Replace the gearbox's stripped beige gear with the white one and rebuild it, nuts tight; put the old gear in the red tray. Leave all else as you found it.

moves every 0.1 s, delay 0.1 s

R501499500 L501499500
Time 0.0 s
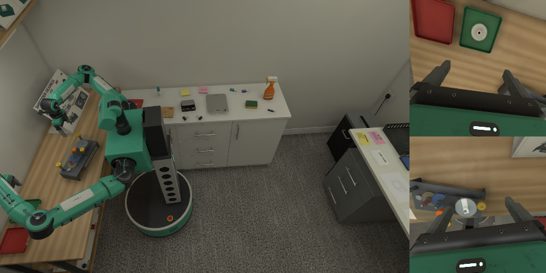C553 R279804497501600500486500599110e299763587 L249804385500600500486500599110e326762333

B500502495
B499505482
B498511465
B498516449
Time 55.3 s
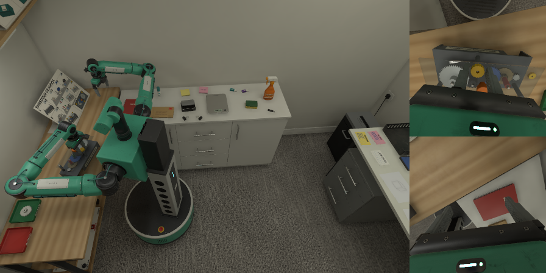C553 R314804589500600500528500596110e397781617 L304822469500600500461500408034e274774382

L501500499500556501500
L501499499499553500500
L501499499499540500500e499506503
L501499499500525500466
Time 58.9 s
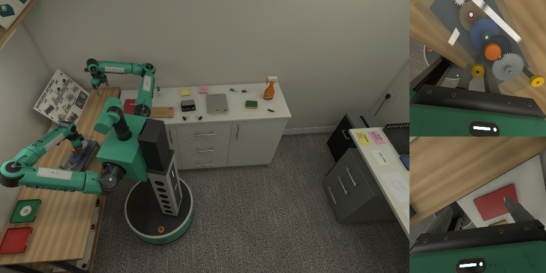C553 R314804589500600500528500596110e397781617 L304821469499600500450500587026e287740382

hold
L501494499
L502489499
L502484499
L499482500500503500500e504494497
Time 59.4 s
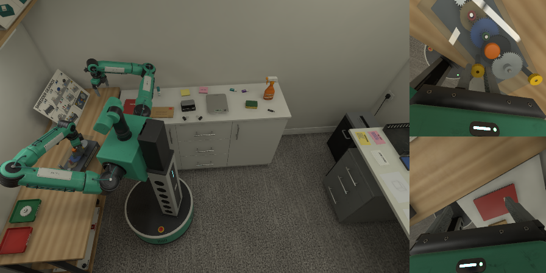C553 R314804589500600500528500596110e397781617 L305819469500600500450500587026e287740381

L488480505500518500500e499501500
L475481513500534500500e492512506
L463487520500545500500e485522514
R500499499 L455495524500548500500e483526520
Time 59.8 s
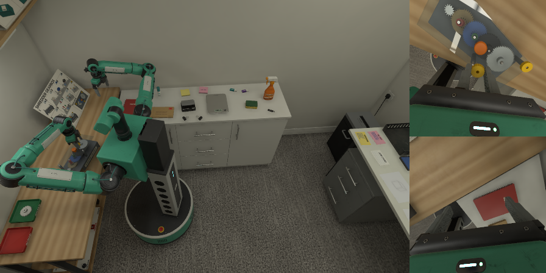C553 R314803589500600500528500596110e397781617 L300811472500600500473500596026e287740381

L452499526500550501500e483527524
L452501527500551501500e485527527
L453504527500551501500e487527529
L455510525500550501500e489527529
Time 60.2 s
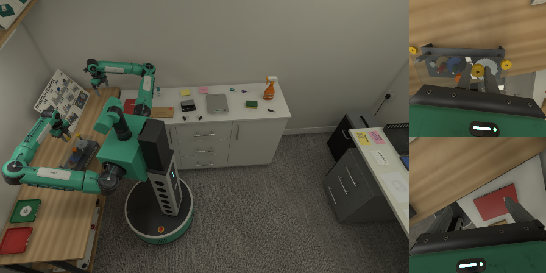C553 R314804589500600500528500596110e397781617 L280810484501600500543500590026e280751390

L459522522500551501500e489531528
L466534518500551501500e490533523
L478545512501550501500e491535516
L488552507501548502500e492536509
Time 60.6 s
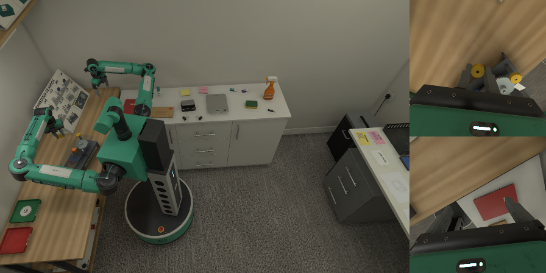C553 R314804589500600500528500596110e397781617 L263819493501600500592499538026e276763401

L496555502501539502500e493535505
L500554500500527501500e495531504
L501545499500514500500e497525502
L501535499
